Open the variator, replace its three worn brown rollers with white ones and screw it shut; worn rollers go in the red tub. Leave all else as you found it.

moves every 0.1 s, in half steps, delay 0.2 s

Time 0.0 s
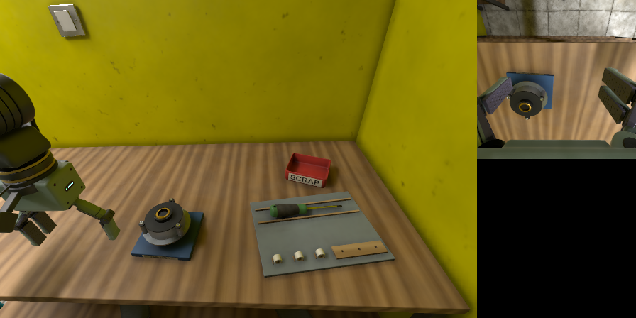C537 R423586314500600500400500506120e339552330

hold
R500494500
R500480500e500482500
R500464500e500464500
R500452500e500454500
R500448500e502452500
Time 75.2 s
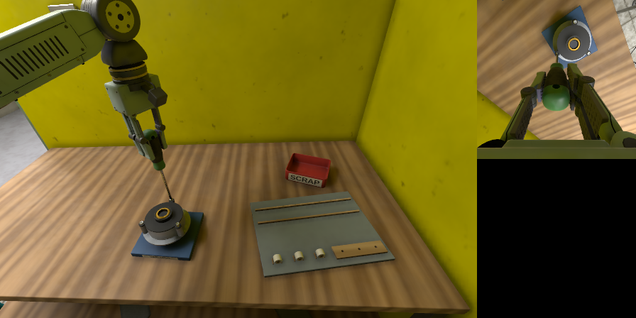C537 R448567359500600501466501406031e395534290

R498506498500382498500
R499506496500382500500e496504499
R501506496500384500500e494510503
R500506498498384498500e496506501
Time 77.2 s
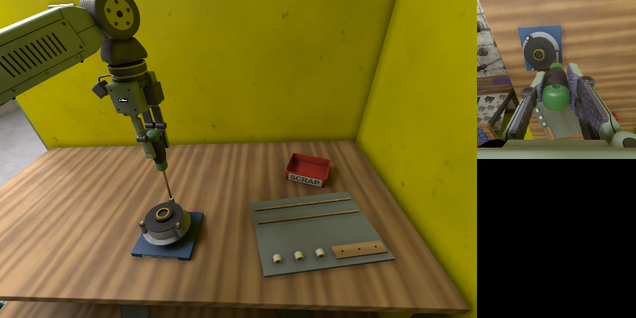C537 R449566357500600500537500593031e395535291

R496500499500616500500
R496500501500616500500
R496500503498616500500
R498500502500614500500e501504504
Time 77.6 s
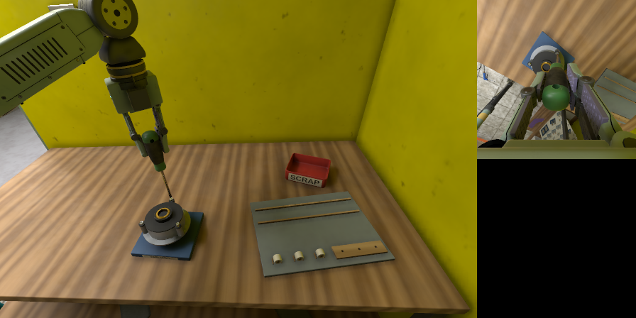C537 R448566357500600500595500531031e394540294

R498500502500614500500
R498498502500614500500e502494498
R499500504500618500500
R499500504502616500500e500498498
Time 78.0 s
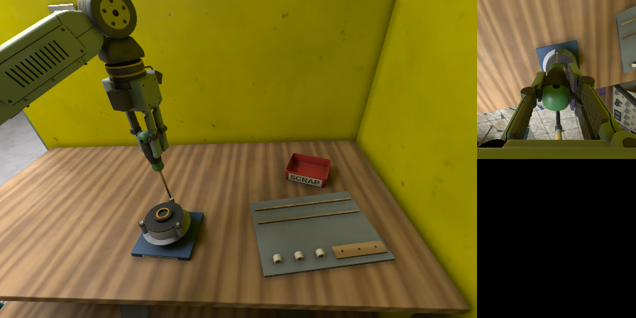C537 R448566358500600500586500449031e394541295

R501500504500614500500e502496498
R500498502500616502500e502500502
R502500502500616500500e502498502
R503500504500614500500
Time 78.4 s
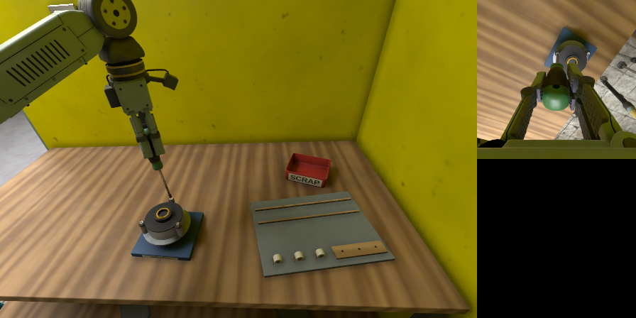C537 R448566358500600500505500400031e395542295

R502500502500616500500e504496501
R504500501500614500500
R504498499500614500500e502500502
R504500501500618500500e502496500
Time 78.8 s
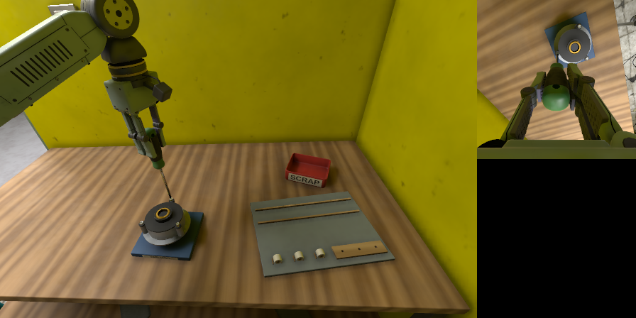C537 R449566359500600500427500431031e395542296

R504502499500614500500
R504504497500606500500e500496498
R502508500500568500500
R500508498
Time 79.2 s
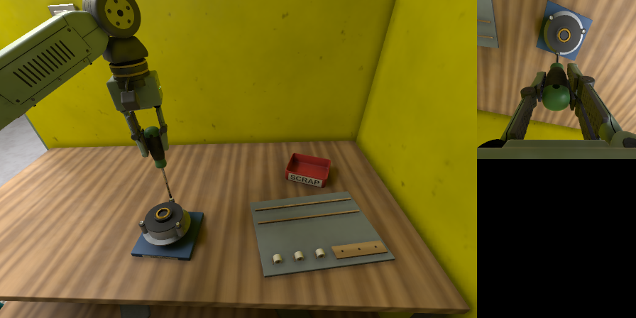C537 R449567359500600500400500504031e395542296

R500508500500504500500
R500506500
hold
hold
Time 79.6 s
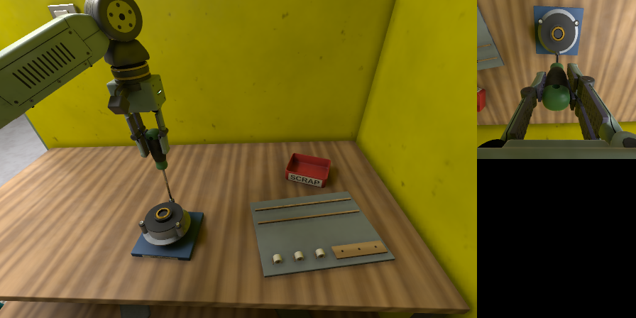C537 R449567358500600501400500509031e395542296

R498506502500450500500
R496506503500402500500e500476484
R496506503500384498500
R496506501500384498500
R498506500498380500500
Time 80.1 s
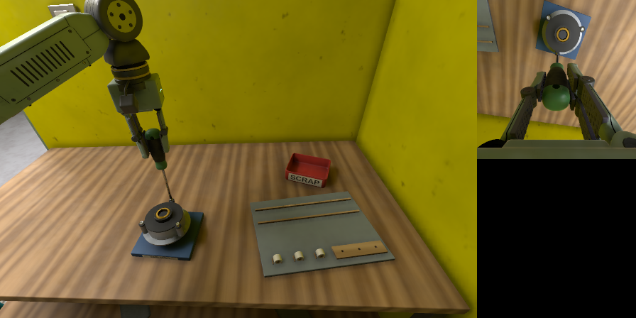C537 R449567359500600501406500465031e395538293

R498506498498380500500e501484490
R498506498500380500500
R496506499500382498500e495502497
R498506498500380498500
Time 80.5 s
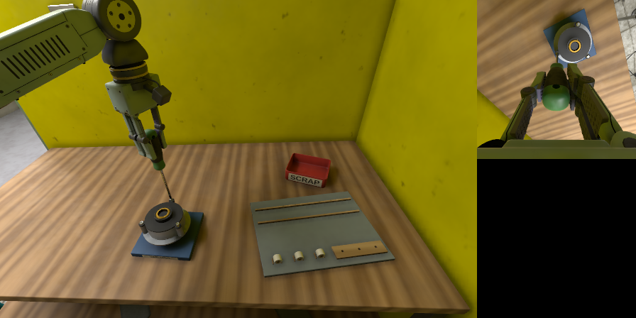C537 R448567358500600501476501403031e396533290

R499506496500382498500e496504501
R499506496500382500500e496504501
R500506498500384498500e494510503
R500506498500382498500e498500498
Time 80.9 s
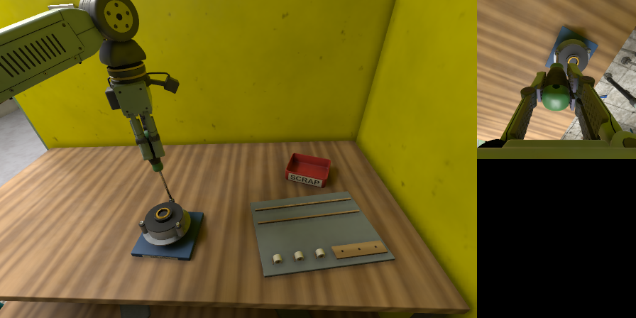C537 R448567358499600501559501419031e395533289

R502506498500382498500e498502500
R504506497500384498500e496506503
R504506497500382498500e498504502
R504506499500380498500e500500500
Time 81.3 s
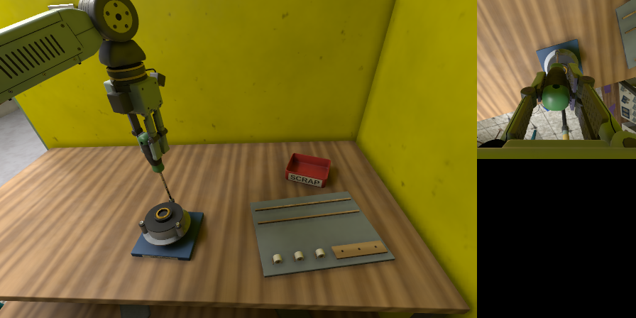C537 R448567357500600501600500491031e395533289

R504506499500380498500e500500500
R504506501500380498500e499508506
R504506501500382498500e501504504
R505506503500382498500e499508506
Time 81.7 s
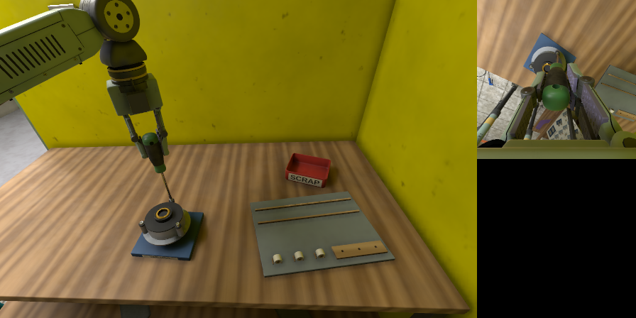C537 R449567357500600501577500563031e395533290

R502504502500388498500
R502500502500428498500
R500494500500482500500
R500492500500542500500
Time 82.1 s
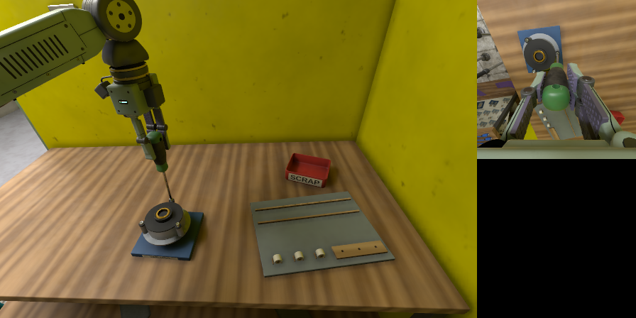C537 R449567357500600500508500600031e396532289

R498492498500590500500e495532519
R498498498500610500500e495534519
R496500501500614500500e496522513
R496498501500616500500
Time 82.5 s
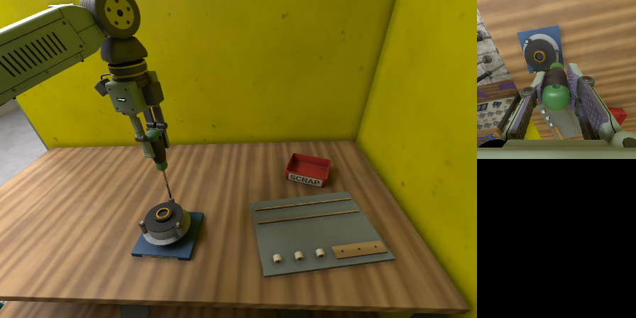C537 R449566357500600500547499588031e395537292

R496500501500614500500
R496502501500616502500
R498500500500614502500e500504502
R498498502500618500500e502498500
